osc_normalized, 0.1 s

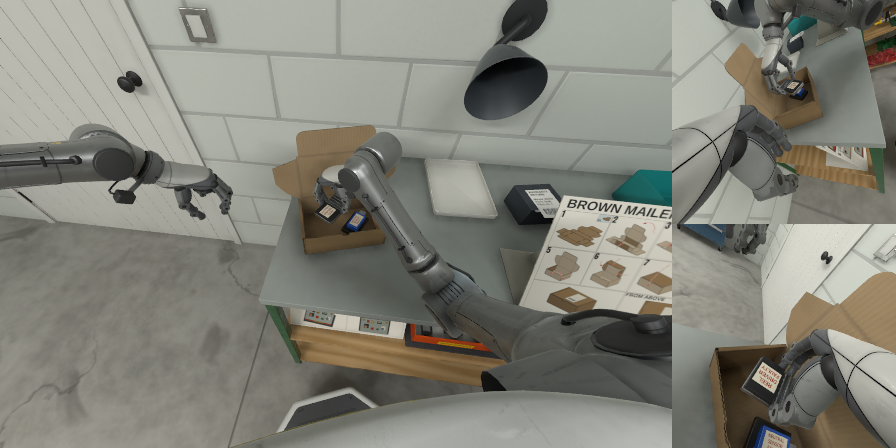R 619 -122 903, 0 -1 -100, 76 65 -1, 49, tips 13 18 134, 25 83 135, 7 83 135, -11 47 60. L 610 177 964, 0 0 -100, -29 96 0, 34, tips 14 -25 134, 25 -76 136, 7 -76 135, -11 -43 72. Base. Head -13 51. Camera 130 -16 1442, 61 -14 -78, -23 -97 0

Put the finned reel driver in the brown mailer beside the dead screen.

[0.006, 0.016, -0.002, -0.003, -0.004, 0.012, 0.34, 0.000, 0.000, 0.000, 0.000, 0.000, 0.000, 0.000, 0.000, 0.000, 0.000, 0.000, 0.000, 0.001, 0.003, -0.001, 0.000, 0.000, 0.000, 0.34, 0.000, 0.000, 0.000, 0.000, 0.000, 0.000, 0.000, 0.000, 0.000, 0.000, 0.000, 0.000, 0.000, 0.000, 0.000, 0.000, 0.000]
